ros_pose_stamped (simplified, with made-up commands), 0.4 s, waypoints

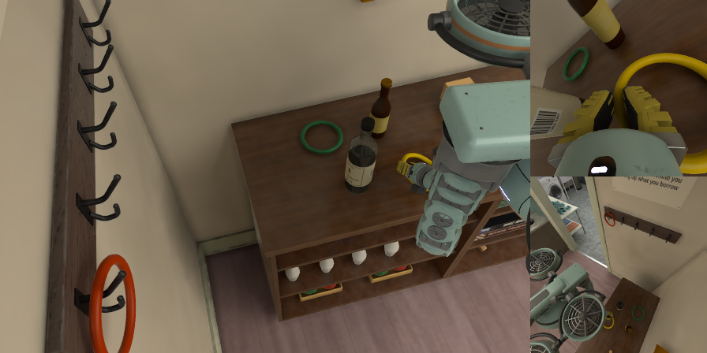R 196 -343 79, 30 -79 -53, -91 -7 -41, 11. Camera 617 497 1262, 3 -58 -81, -100 4 -7
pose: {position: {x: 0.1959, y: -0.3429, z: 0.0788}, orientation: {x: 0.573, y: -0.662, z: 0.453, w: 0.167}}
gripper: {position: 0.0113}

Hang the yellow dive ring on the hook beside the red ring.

pose: {position: {x: 0.1657, y: -0.3463, z: 0.1193}, orientation: {x: 0.489, y: -0.686, z: 0.536, w: 0.048}}
gripper: {position: 0.0058}
